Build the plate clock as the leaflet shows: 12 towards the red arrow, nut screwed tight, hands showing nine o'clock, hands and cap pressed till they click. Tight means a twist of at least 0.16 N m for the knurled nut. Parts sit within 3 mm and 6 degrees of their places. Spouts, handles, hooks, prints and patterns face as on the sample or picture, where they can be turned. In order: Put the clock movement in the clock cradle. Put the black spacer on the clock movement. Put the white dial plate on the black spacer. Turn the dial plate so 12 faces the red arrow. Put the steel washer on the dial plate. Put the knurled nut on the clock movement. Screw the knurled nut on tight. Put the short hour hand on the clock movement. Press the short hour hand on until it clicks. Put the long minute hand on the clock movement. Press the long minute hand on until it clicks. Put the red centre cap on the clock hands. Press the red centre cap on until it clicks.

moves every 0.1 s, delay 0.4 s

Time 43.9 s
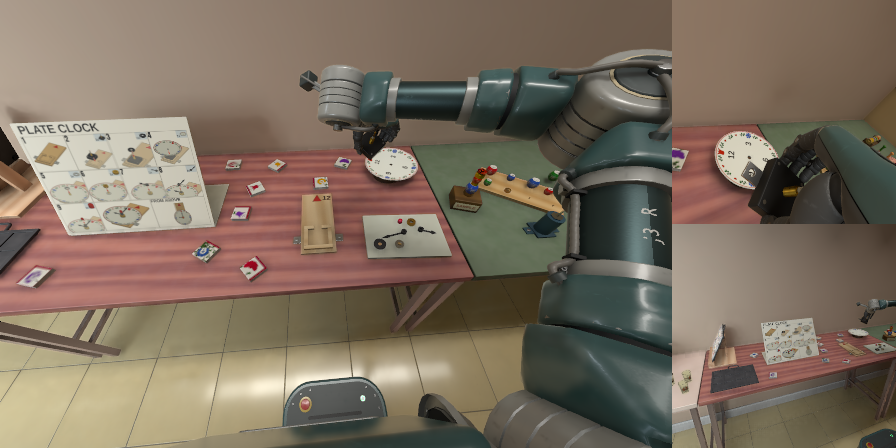C552 R517582372505595530573476564050t515513624i521579626m504579625r488577621l473575609e573533311 E495552

R463530470479518501500e446491506
R464532471479518499500e447508508
R466536472480518498500e451525509
R470541474483518497500
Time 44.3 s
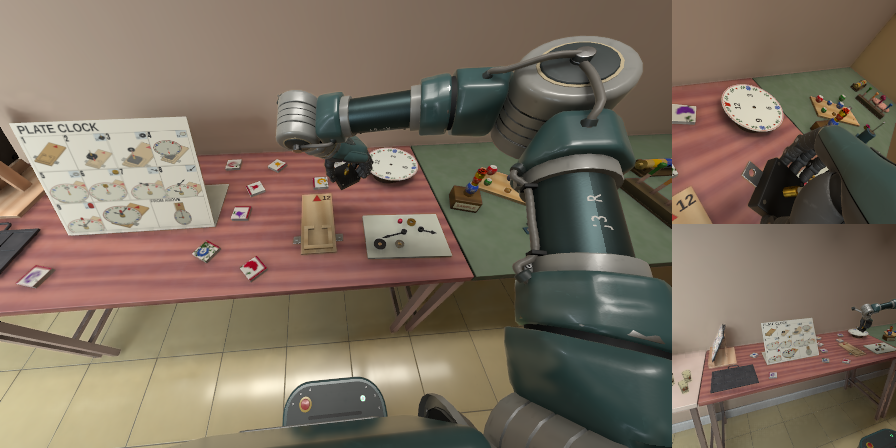C552 R502595358501599511588494547050t515514624i521579626m504579625r488577621l473575609e555529315 E495552

R475542478488518497500
R483537484493514497500
R491528490497510498500
R497515496499505500500t502530494m501491499r500496499
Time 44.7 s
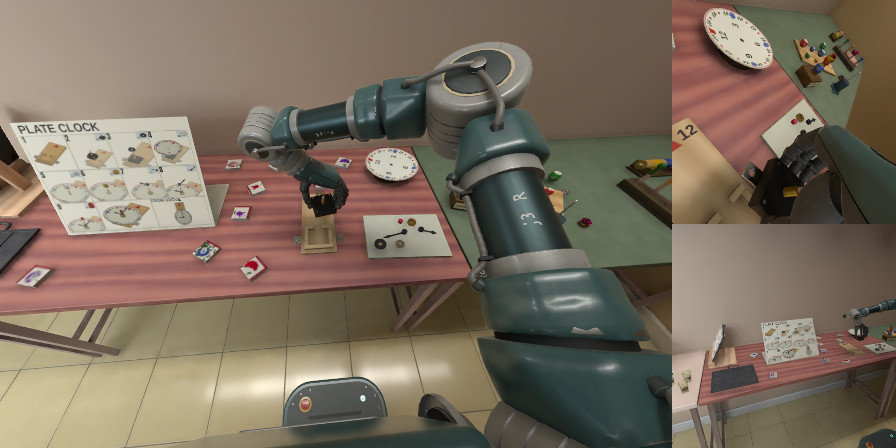C552 R489609346502599484597501524050t515514624i521579626m504579625r488577621l473575609e536536318 E495552

R499505498
hold
R500499499501500500500
hold
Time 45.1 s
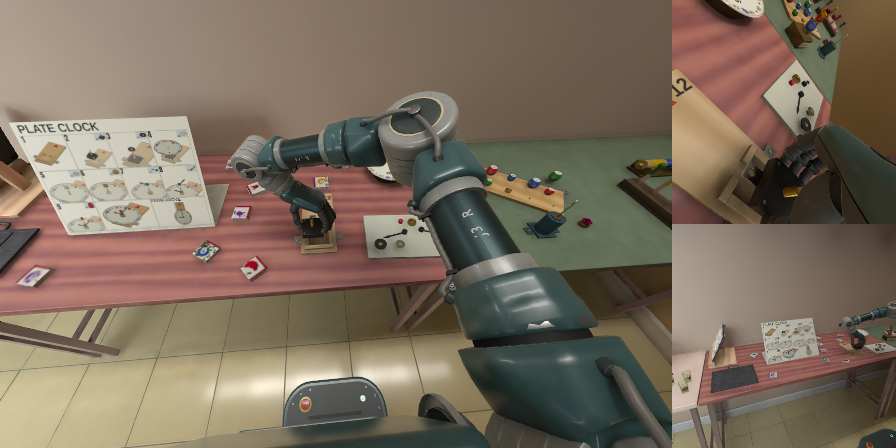C552 R485621341502597477600500508050t515514624i521579626m504579625r488577621l473575609e528546319 E495552

hold
R505507501501499504500
R509514503503498507500
R510516503503498506500
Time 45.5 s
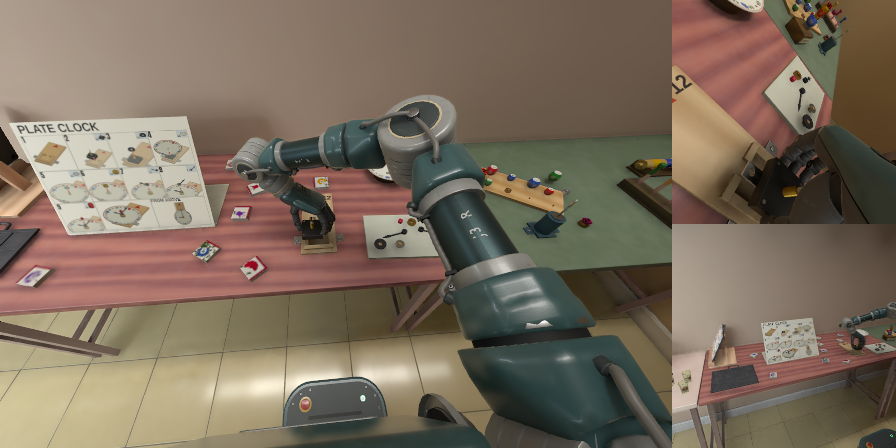C552 R485621342502597478600500508050t515514624i521579626m504579626r487577621l473575609e528546319 E495552

R506512502502499504500
R502507499
R501503497
R501501497500500499500
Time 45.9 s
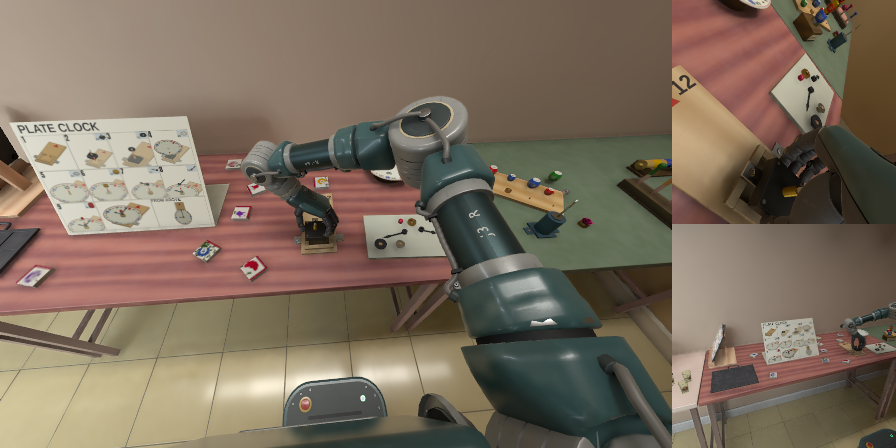C552 R487626343496598480599506510050t515514624i521579626m504579626r487577621l473575609e534547319 E495552

R502501498498500498500
R499502500496500495500
R497504501495500494500
hold
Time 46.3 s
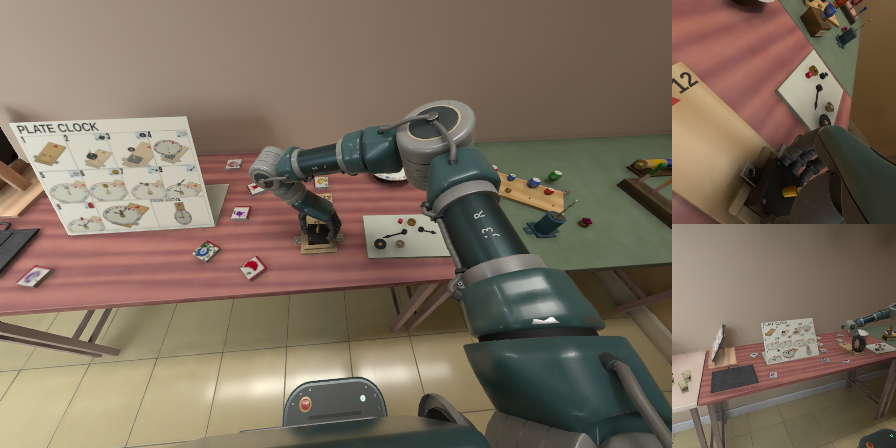C552 R488628343494598481599508510050t515514624i521579626m504579626r487577621l473575609e536548320 E495552

hold
hold
R499501499500500500500
R498499499
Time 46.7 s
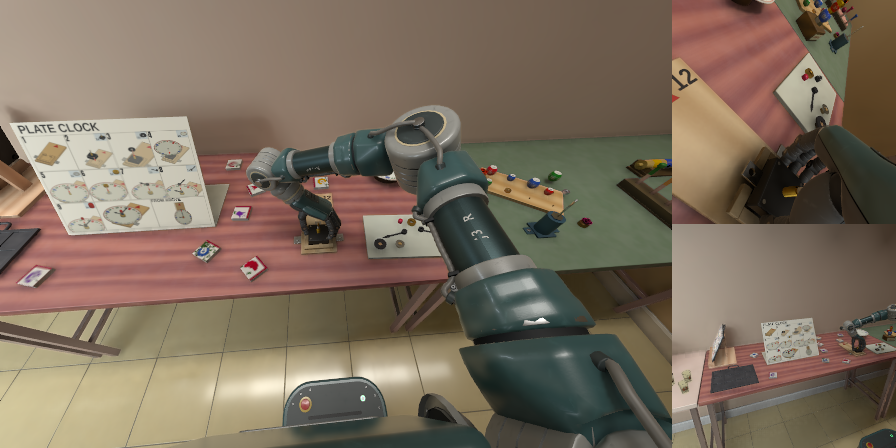C552 R488628343501597476600502510050t515514624i521579625m504579626r487577621l473575609e531550320 E495552

R498501499
R498502498
hold
hold
R499500498
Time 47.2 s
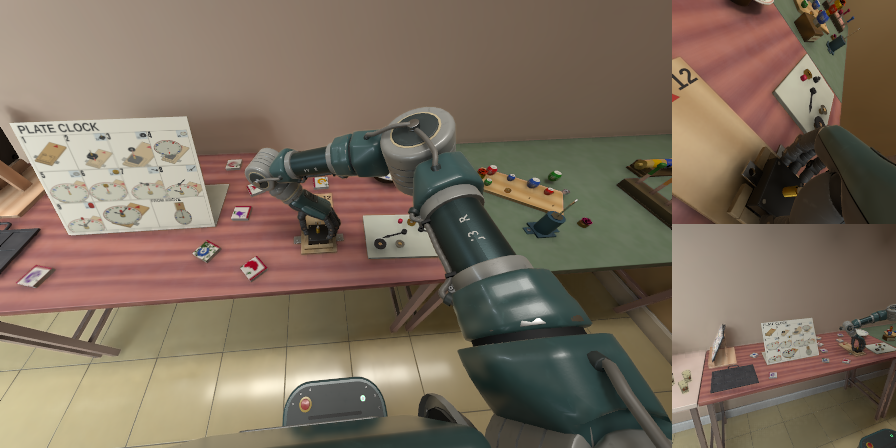C552 R488628343501597476600501510050t515514624i521579625m504579626r487577621l473575609e530550319 E495552

R499499498
R500500498
R500501498
R500502498
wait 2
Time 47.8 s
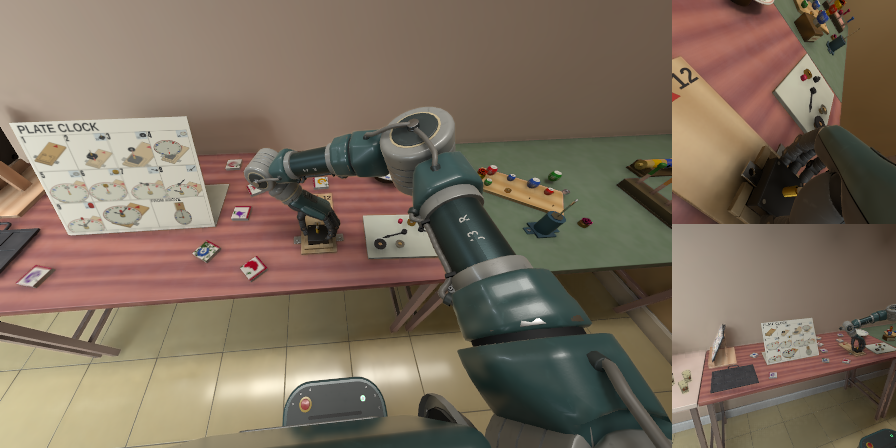C552 R488628343501597476600501510050t515514624i521579625m504579626r487577621l473575609e530550319 E495552

R500501499
R500500499t500523496i499488498m500493498r500498500
Rt500508499i500496499m500498499r500499500
Rt500499500i500501500m500501500r500501500l500501500
Rt500499500i500501500m500501500r500501500l500502500
Rt500499500i500502500m500502500r500502500l500503500
Rt500499500i500503500m500503500r500503500l500503500
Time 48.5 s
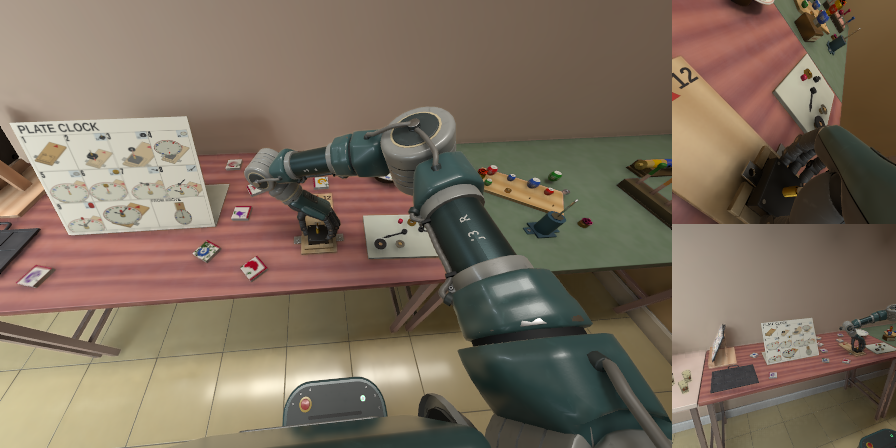C552 R488628343501597476600501510050t515513624i521579625m504579626r487577621l473575609e531550319 E495552

Rt500495500i500506500m500506500r500506500l500507500
Rt500493500i500510500m500506500r500509500l500512500
Rt500496500i500511500
R499500499
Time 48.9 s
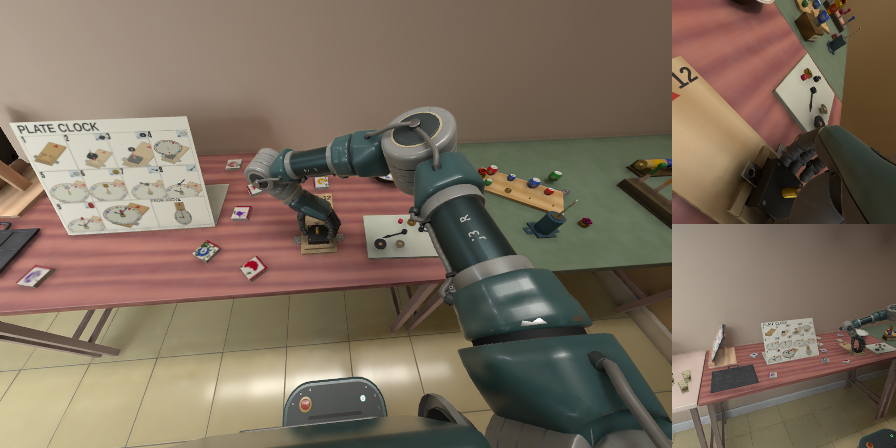C552 R488628343501597476600501510055t515510624i521580625m504581626r487578621l473577609e531550319 E495552

Rt500501500i500499500
Ri500496500
hold
hold
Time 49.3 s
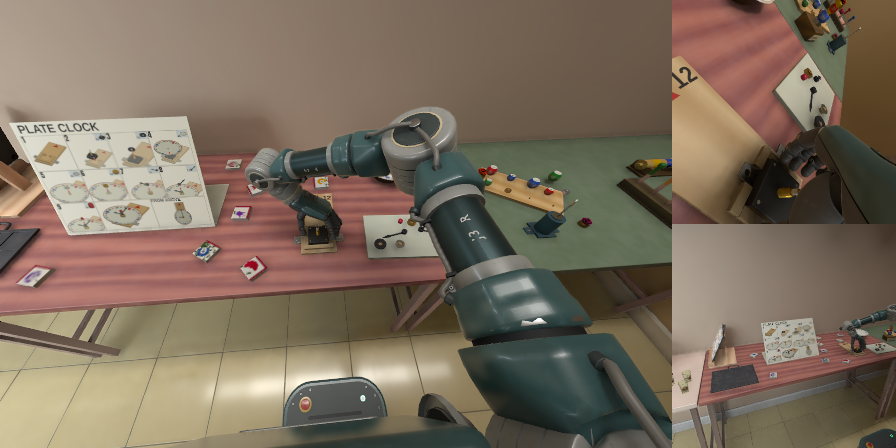C552 R488628343501597476600502510069t515505624i521591625m504587626r487587621l472589609e531550319 E495552

hold
hold
hold
hold
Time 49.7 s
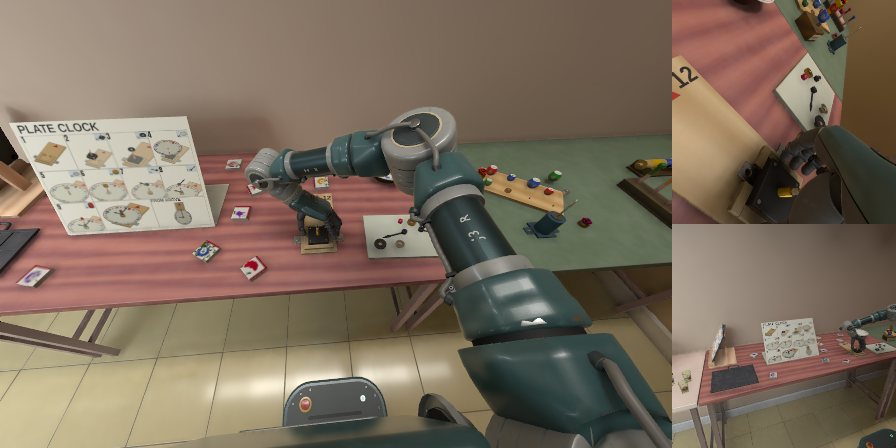C552 R488628343501597476600502510066t515506624i521588625m504587626r487588621l473590609e531550319 E495552

hold
R500488499
R500474499t500503500i500497500m500497500r500497500l500499500
R504461498501498500500t500505500i500494500m500495500r500494500l500496500
R509458495503497501500
R524462492505495501500t500504500i500494500m500495500r500495500l500496500
R537470488506494501500t500504500i500495500m500495500r500496500l500496500e545467493
R548481486507493501500t500504500l500496500e548465489
R552490485507493501500t500502500i500499500m500499500e550468485
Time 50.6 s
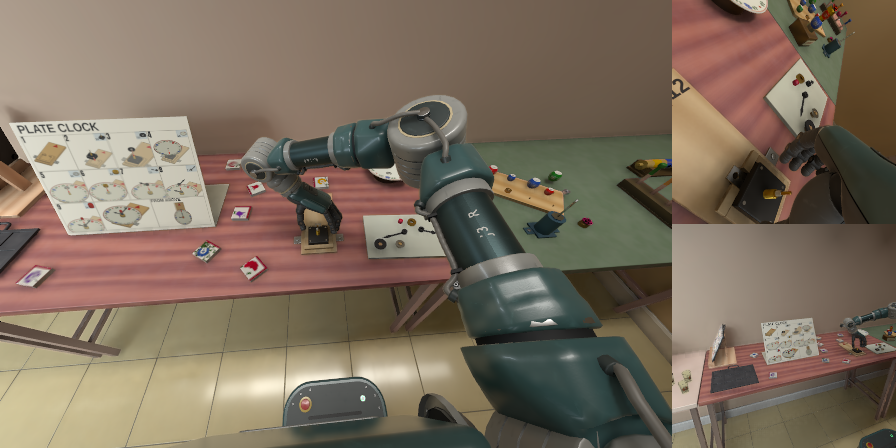C552 R489618342501597477599502511060t515509624i521584625m504584626r487584621l473586609e535541319 E495552

R553500484507493501500t500510499i500494500m500497499
R551507484507494501500t500502500i500499500m500499500
R545518486506494500500i500501500m499500500
R537526488506494500500m500501500e537513491
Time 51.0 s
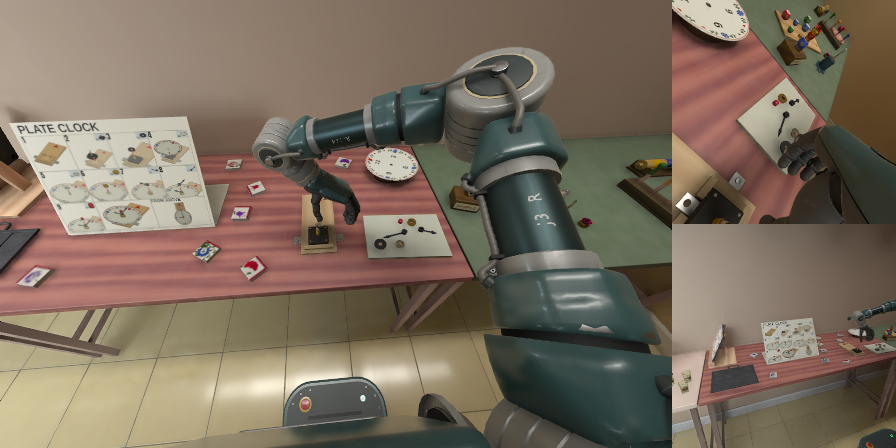C552 R504607338500599486598502520050t515513624i521578625m504579626r487579621l473581609e554528315 E495552

R524528492505495500500t500498500m500501500e524518496
R513523495504496500500
R504513497502498499500
hold
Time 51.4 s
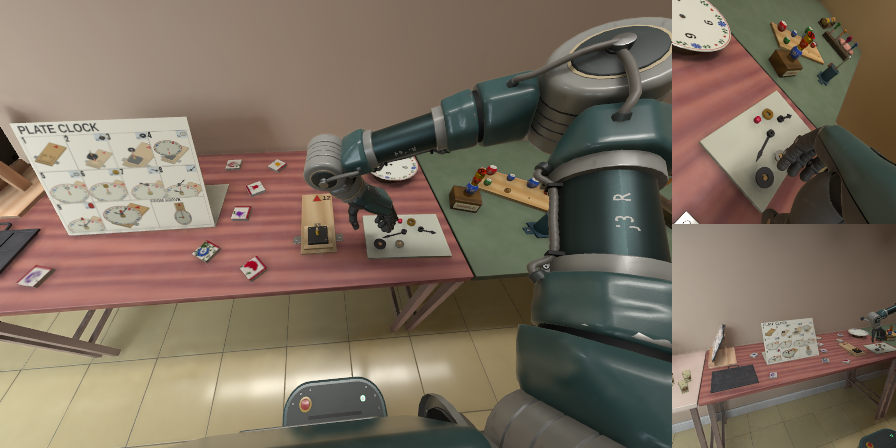C552 R524612334500600495596502529046t515517624i521577625m504578625r487579621l473581609e571528310 E495552

R499500499
hold
hold
R500506503
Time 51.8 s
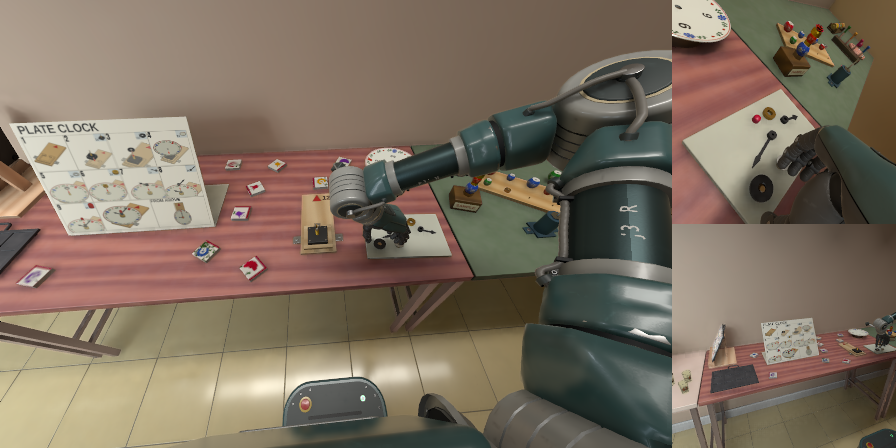C552 R529619332500600500594500533048t515515624i521578625m504578625r487579621l473581609e574532310 E495552

R502513506
R502517506
R501516504
R500514501
